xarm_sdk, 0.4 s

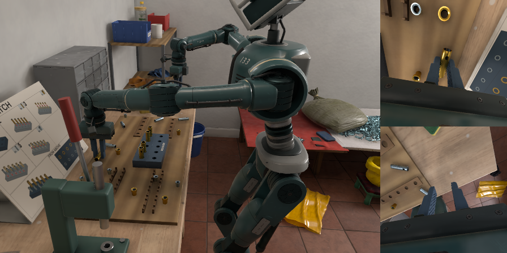R 373 -340 132, 0 0 -100, -26 -97 0, 32. L 608 139 39, 0 -1 -100, 100 -2 0, 16. Base. Camera 252 1066 598, 4 -90 -42, -100 -5 3
right.set_servo_cartesian([373.2, -339.9, 132.2, -179.9, -0.2, -15.1])
right.set_gripper_position(245)
left.set_servo_cartesian([608.4, 139.2, 38.8, -179.8, 0.4, 88.9])
left.set_gripper_position(121)
base.move(0.0, 0.0, 0.0)

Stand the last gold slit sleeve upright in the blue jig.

right.set_servo_cartesian([373.4, -339.9, 132.2, -179.9, -0.2, -15.1])
left.set_servo_cartesian([608.4, 139.2, 28.1, -179.6, 0.2, 97.6])
left.set_gripper_position(0)
